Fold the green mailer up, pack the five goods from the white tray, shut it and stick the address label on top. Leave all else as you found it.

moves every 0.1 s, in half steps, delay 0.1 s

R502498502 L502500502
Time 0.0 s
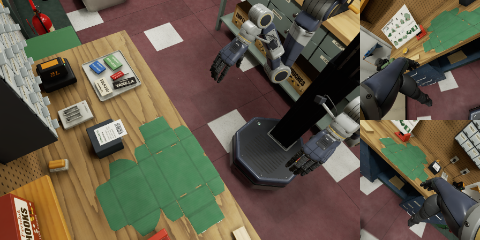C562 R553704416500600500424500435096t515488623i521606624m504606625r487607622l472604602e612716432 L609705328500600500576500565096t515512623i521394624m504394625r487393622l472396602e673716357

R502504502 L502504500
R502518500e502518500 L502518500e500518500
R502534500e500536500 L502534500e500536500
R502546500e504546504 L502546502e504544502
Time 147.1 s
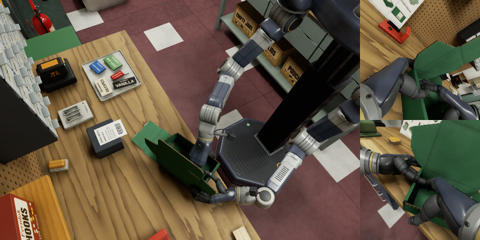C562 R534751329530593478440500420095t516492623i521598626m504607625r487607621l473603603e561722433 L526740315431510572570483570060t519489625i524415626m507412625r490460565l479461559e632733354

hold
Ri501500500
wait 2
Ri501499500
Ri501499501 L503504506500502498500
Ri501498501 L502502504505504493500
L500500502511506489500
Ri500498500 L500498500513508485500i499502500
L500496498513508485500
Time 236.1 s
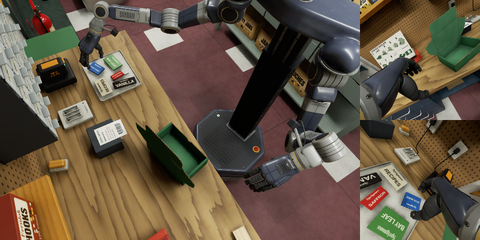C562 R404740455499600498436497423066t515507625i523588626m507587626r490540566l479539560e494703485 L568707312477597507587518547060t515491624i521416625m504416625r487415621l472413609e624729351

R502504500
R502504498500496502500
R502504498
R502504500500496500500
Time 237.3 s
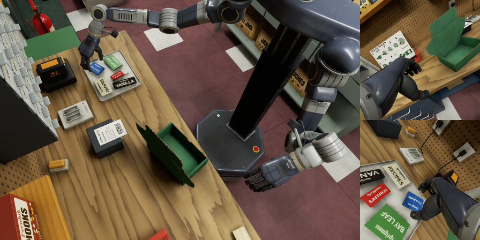C562 R404744455499600498443498418066t515506625i523588626m507587626r490540566l479539560e493702484 L568707312477597507587518547060t515491624i521416625m504416625r487415621l472413609e624729351

R502510500
R504518500
R504524500
R504526500
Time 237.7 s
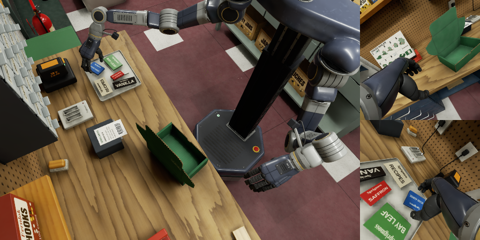C562 R404747454498600498444497417066t515506625i523588626m507587626r490540566l479539560e493702483 L568707312477597507587518547060t515491624i521416625m504416625r487415621l472413609e624729351

R502526500
R502524500
R502514500
R504504500500500500500
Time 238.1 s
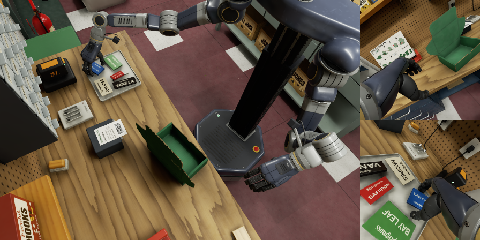C562 R404753454498600498444497417066t515506625i523588626m507587626r490540566l479539560e493703482 L568707312477597507587518547060t515491624i521416625m504416625r487415621l472413609e624729351

hold
hold
R502502502t500502500i500498500m500497500
Rt500505500i500496500m500495500
Ri500496500
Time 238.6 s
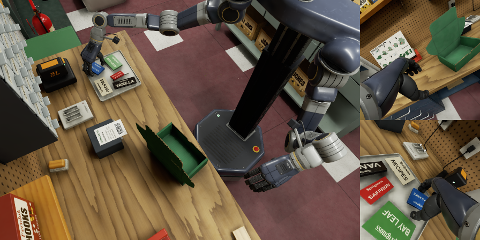C562 R404753454498600498444498417066t515506625i523587626m507587626r490540566l479539560e493703482 L568707312477597507587518547060t515491624i521416625m504416625r487415621l472413609e624729351

Ri500496500m500495500
Ri500496500m500495500
Rt500504500i500495500m500494500
Rt500505500i500495500m500494500
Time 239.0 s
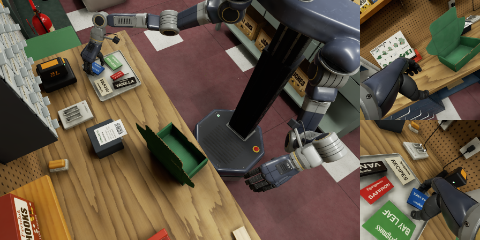C562 R404753454499600498444498417057t515508624i523581626m507580626r490540566l479539560e493703482 L568707312477597507587518547060t515491624i521416625m504416625r487415621l472413609e623729351

Ri500495500m500494500
Rt500505500i500495500m500494500
Rt500505500i500495500m500494500
Rt500505500i500494500m500494500
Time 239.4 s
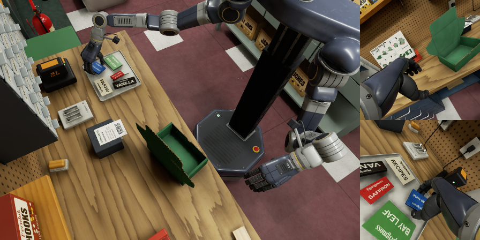C562 R404753454499600498444498417049t515510624i523575626m507573626r490540566l479539560e493703482 L568707312477597507587518547060t515491624i521416625m504416625r487415621l472413609e624729351

Rt500501500i500494500m500499499
Ri500494500
Rt500506500i500499500m500496499
R504502502t501511500i500498499m500494499r500500498l500500498
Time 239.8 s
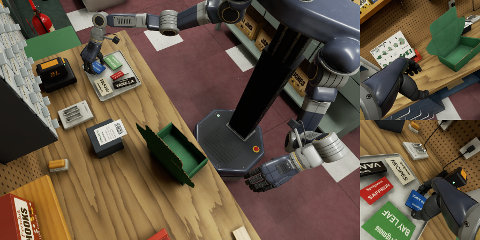C562 R403753454498600498444498417047t515508624i524571626m507571625r490540566l479539560e493703481 L568707312477597507587518547060t515491624i521416625m504416625r487415621l472413609e624729351

Rt501516499i499496498m499493498r500500497l501500497
hold
Ri499494499m500493498r500500497l501501497
Rr500500497
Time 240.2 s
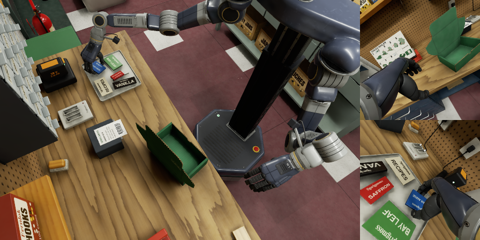C562 R404753454498600498444498417045t515510625i523571625m506570625r490540563l479539557e493703482 L568707312477597507587518547060t515491624i521416625m504416625r487415621l472413609e624729351

Rl500500498
Ri500495499r500500497l500500498
hold
Rm499493498r500501497l500501498
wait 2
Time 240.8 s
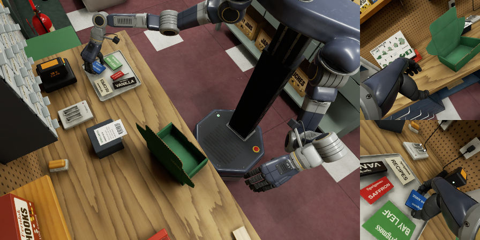C562 R404753454498600498444498417045t515510625i524571625m506570625r490541558l479540553e493703482 L568707312477597507587518547060t515491624i521416625m504416625r487415621l472413609e624729351

Rr500501498l500501498
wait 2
R504498500r499501499
R502494500
R502488502
R502480502
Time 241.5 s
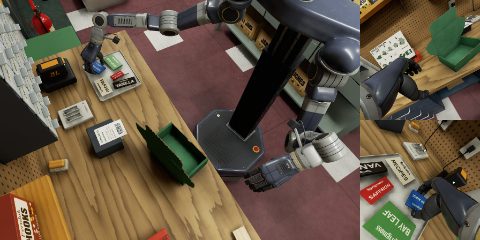C562 R404753454499600498444498417045t515510625i524571625m506570625r490542556l478541551e493703482 L568707312477597507587518547060t515491624i521416625m504416625r487415621l472413609e624729351

R504476502
R504472500
R504466500
R502460500
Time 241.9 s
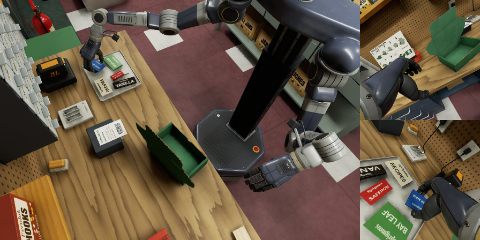C562 R404748454498600498444497417045t515510625i524571625m506570625r490542556l478541551e493703483 L568707312477597507587518547060t515491624i521416625m504416625r487415621l472413609e624729351

R502456500
R502456500
R504470500
hold
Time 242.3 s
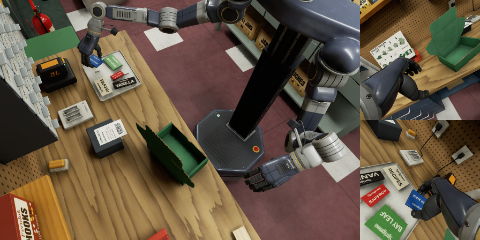C562 R404740454498600498444497417045t515510625i524571625m506570625r490542556l478541551e492701484 L568707312477597507587518547060t515491624i521416625m504416625r487415621l472413609e624729351

hold
R502498500
R502492500
R506464495
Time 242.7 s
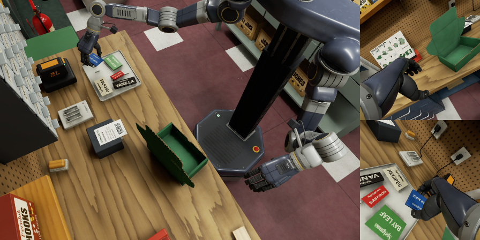C562 R404738454498600498444497417045t515510625i524571625m506570625r490542556l478541551e492700484 L568707312477597507587518547060t515491624i521416625m504416625r487415621l472413609e624729351

R513436489e497488512
R533432469500502500500
R553446445500504500500
R568472428500504500500
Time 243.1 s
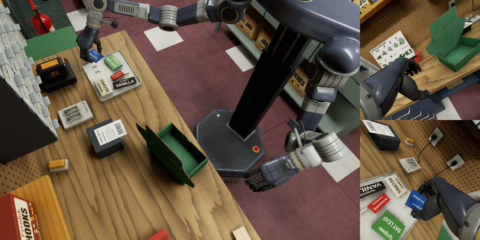C562 R408727450498600498443497418045t515510625i524571625m506570625r490542556l478541551e492700486 L568707313477597507587518547060t515491624i521416625m504416625r487415621l472413609e623729350

R573490421500504498500
R575500419500504498500
R575500419500504500500e529538483
R577500421500504500500e524532482
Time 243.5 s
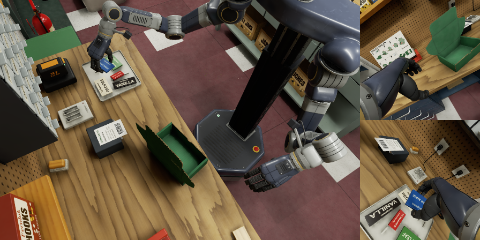C562 R424725432498600498440498420045t515510625i524571625m506570625r490542556l478541551e499710483 L568707312477597507587518547060t515491624i521416625m504416625r487415621l472413609e623729350

R577500421500504498500e520528478
R575502421
R573500419500504500500
R575500419
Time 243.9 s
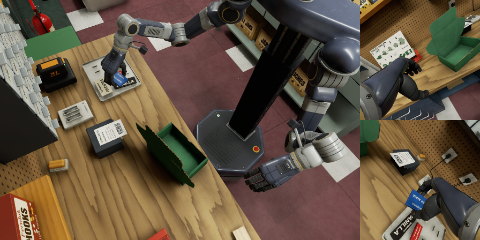C562 R440725415499600498438498421045t515510625i524571625m506570625r490542556l478541551e504717479 L568707312477597507587518547060t515491624i521416625m504416625r487415621l472413609e624729351

R575500421500504498500
R573500421500504498500
R575502421e499504466
R575502421500504500500e497502466
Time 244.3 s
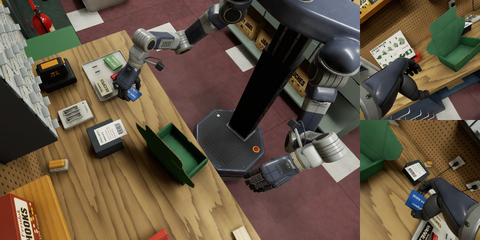C562 R457725397499600499436498423045t515510625i524571625m506570625r490542556l478541551e507721471 L568707312477597507587518547060t515491624i521416625m504416625r487415621l472413609e624729351

R575500421
R575500421500504500500
R573500421500504500500
R573500421500504498500
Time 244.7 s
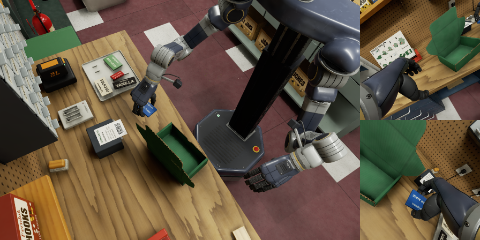C562 R473726380499600499433499426045t515510625i524571625m506570625r490542556l478541551e506721463 L568707312477597507587518547060t515491624i521416625m504416625r487415621l472413609e624729350

R575500421500504498500
R574502423500504500500e493482438
R574500423500504502500e492478434
R574500423500504500500e500476428
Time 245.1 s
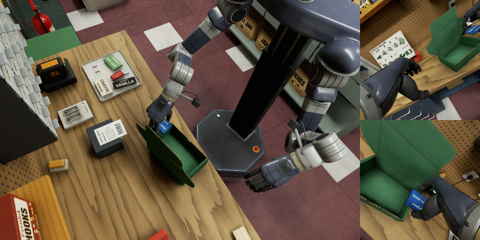C562 R487726365500600499431499427045t515510625i524571625m506570625r490542556l478541551e505719449 L568707312477597507587518547060t515491624i521416625m504416625r487415621l472413609e624729351

R575500421500504498500e507476423
R573500421500504500500e513474423
R572504423500504500500e519474424
R562520432e525484440
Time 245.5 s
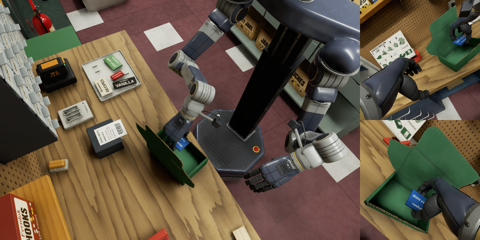C562 R505727345500600500429500430045t515510625i524571625m506570625r490542556l478541551e507713433 L568707312477597507587518547060t515491624i521416625m504416625r487415621l472413609e624729351

R550542447498502500500e527496462
R525564470498502500500
R505580490
R496578500
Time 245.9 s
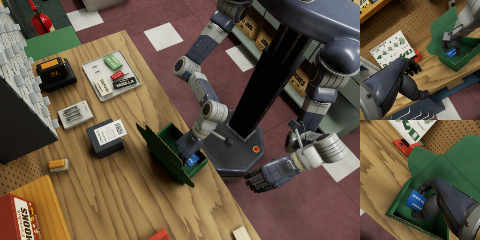C562 R514738335500600501427500431045t515510625i524571625m506570625r490542556l478541551e512712424 L569707312476597507587518547060t515491624i521416625m504416625r487415621l472413609e624729351

R496566502
R498552502
R500538502
R500520502
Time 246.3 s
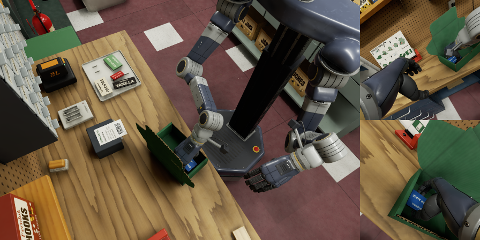C562 R513751335500600500428500431045t515510625i524571625m506570625r490542556l478541551e515717428 L568707312477597507587518547060t515491624i521416625m504416625r487415621l472413609e624729351

hold
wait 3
Rt500514499i499495499r500501500
R498498504
hold
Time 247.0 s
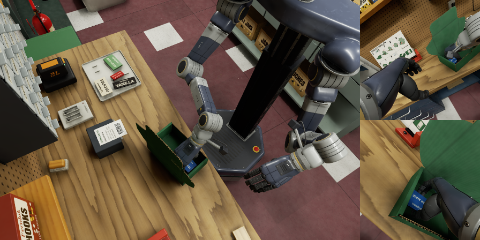C562 R513753335500600500428500431045t515510625i523571625m506570625r490543556l478541551e516718429 L569707312476597507587518547060t515491624i521416625m504416625r487415621l472413609e624729351

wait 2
Rt500507500i500497500m500496499
Rt501500500i500499500m500499500
Rt500498500i500502500m500502500
Rt500498500i500503500m500503500
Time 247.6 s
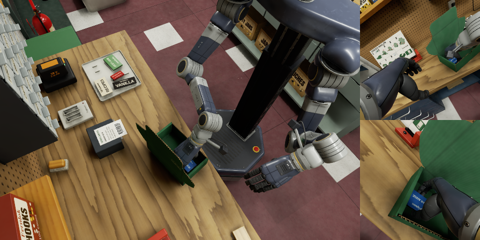C562 R513753335500600500427500431046t515509625i523571626m506570626r490543556l478541551e516718429 L569707312476597507587518547060t515491624i521416625m504416625r487415621l472413609e624729351

Rt500497500i500504500m500504500
Rt500494500i500512500m500511500r500499502l500499501
Rt500493500i500514500m500516500r500500504l501497503
Rt500497500r500499504l500498505
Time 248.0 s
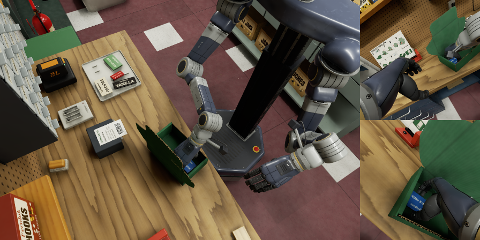C562 R513753335500600500427500431056t515505625i523577626m506576626r490543556l478541551e516718429 L569707312476597507587518547060t515491624i521416625m504416625r487415621l472413609e624729351

Rt500502500r500498506
Ri500502500r500498505l500500502
Rt500503500r500499504l500501503
hold
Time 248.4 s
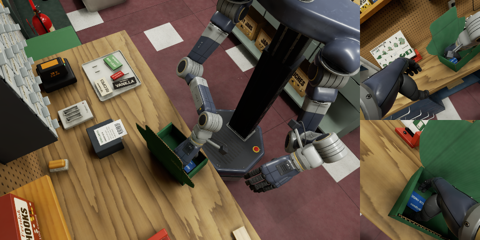C562 R513753335500600500427500431069t515504625i523588626m506589626r490541563l478539556e516718429 L569707312476597507587518547060t515491624i521416625m504416625r487415621l472413609e624729351

R500482504r500500502
R500452504l501500501e485484489
R500426504e480474482
R503416506l501500501e482470476
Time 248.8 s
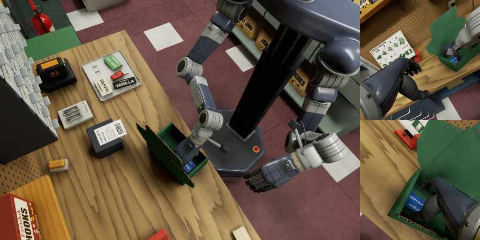C562 R513748335500600500427500431068t515505625i523588626m506589626r490540566l478540558e514717428 L569707312477597507587518547060t515491624i521416625m504416625r487415621l472413609e624729351

R501412510l500499501
R495412516
R481428536
R459458562
